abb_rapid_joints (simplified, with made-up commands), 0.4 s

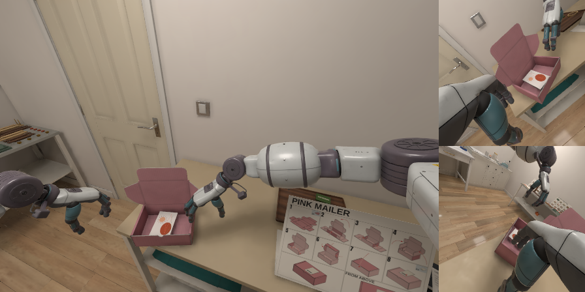R joints 95 41 -104 101 104 -41 -41, 613 -22 936, 1 0 -100, 0 100 0, 103, tips 21 -3 154, 30 120 155, 6 120 155. L joints 44 70 -36 110 76 -60 -5, 610 385 987, -7 4 -100, -82 57 8, 62, tips 21 -17 154, 30 -99 155, 6 -99 155. Torso joints 542. Base. Camera 152 -12 1543, 85 -11 -52, -13 -99 0
T_ROB_R: MoveAbsJ [95.2,40.5,-103.9,101.1,104.1,-40.9,-41.0], v10, fine, tool0;
T_ROB_R: g_MoveTo 102.6;
T_ROB_R: Set_thumb [21.0,-3.4,153.8];
T_ROB_R: Set_index [29.7,119.6,154.9];
T_ROB_R: Set_middle [5.7,119.5,154.5];
T_ROB_L: MoveAbsJ [43.7,69.8,-36.1,109.6,75.8,-60.4,-5.2], v10, fine, tool0;
T_ROB_L: g_MoveTo 62.3;
T_ROB_L: Set_thumb [21.3,-16.7,153.5];
T_ROB_L: Set_index [29.6,-99.5,154.8];
T_ROB_L: Set_middle [5.6,-99.3,154.6];
Set_torso [542.0];
Set_base [0.0,0.0,0.0];

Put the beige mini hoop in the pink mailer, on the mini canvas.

T_ROB_R: MoveAbsJ [92.7,46.3,-99.4,94.2,115.1,-51.5,-62.3], v300, fine, tool0;
T_ROB_R: g_MoveTo 102.2;
T_ROB_R: Set_thumb [21.0,-3.3,153.8];
T_ROB_R: Set_index [29.6,118.7,154.9];
T_ROB_R: Set_middle [5.7,119.8,154.5];
T_ROB_L: MoveAbsJ [43.8,69.8,-36.1,109.6,75.8,-60.5,-5.2], v10, fine, tool0;
T_ROB_L: g_MoveTo 62.9;
T_ROB_L: Set_thumb [21.6,-16.1,153.5];
T_ROB_L: Set_index [29.6,-100.1,154.8];
T_ROB_L: Set_middle [5.7,-99.9,154.9];
Set_torso [541.1];
